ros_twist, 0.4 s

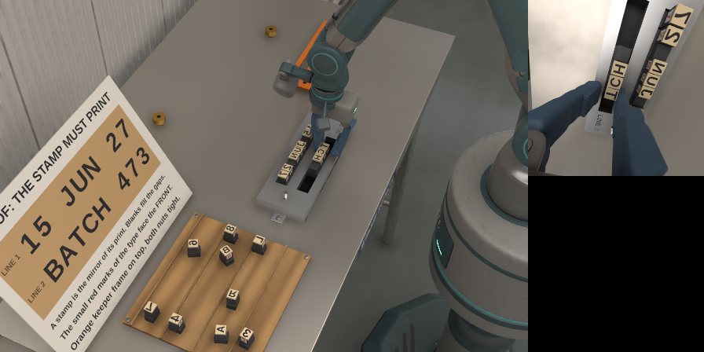R 424 -128 38, 1 -1 -100, 94 -33 1, 25. Base. Camera 446 913 1129, 6 -65 -76, -100 -10 0

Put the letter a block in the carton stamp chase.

twist: {linear: {x: 0.003, y: -0.001, z: 0.013}, angular: {x: 0.00, y: 0.00, z: 0.00}}
gripper: {position: 0.024}
cmd_vel: {linear: {x: 0.000, y: 0.000}, angular: {z: 0.000}}
